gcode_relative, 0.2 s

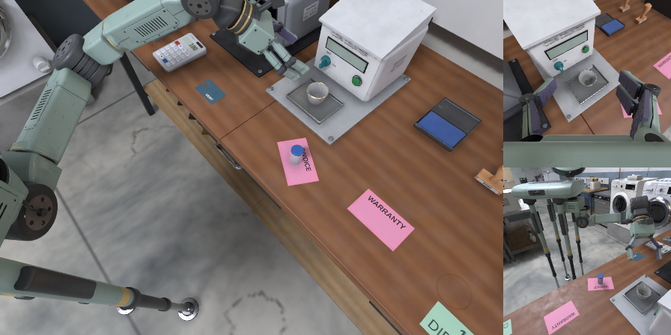R 619 -533 1054, 12 -75 -65, -99 -16 0, 100. Camera 69 -492 1524, 47 7 -88, 8 -100 -3

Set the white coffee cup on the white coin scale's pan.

G91 G1 X-0.3 Y0.7 Z1.9
